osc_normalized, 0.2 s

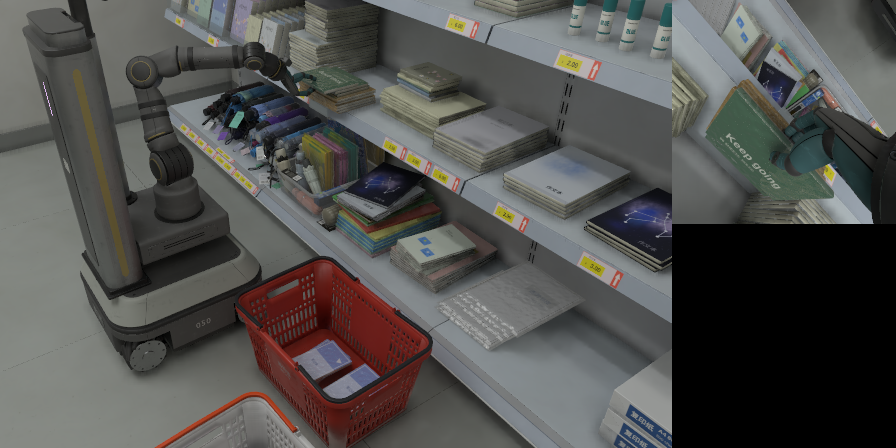R 529 -40 684, 100 -2 -3, -3 -7 -100, 9, tips 14 32 103, 18 54 105, 4 53 105. Base. Camera -462 -1553 1378, 48 68 -56, 81 -58 0

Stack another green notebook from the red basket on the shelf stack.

[-0.002, -0.003, -0.002, 0.000, 0.000, 0.000, 0.62, 0.000, -0.023, 0.001, 0.000, 0.020, 0.001, 0.000, 0.020, 0.001, 0.000, 0.000, 0.000]
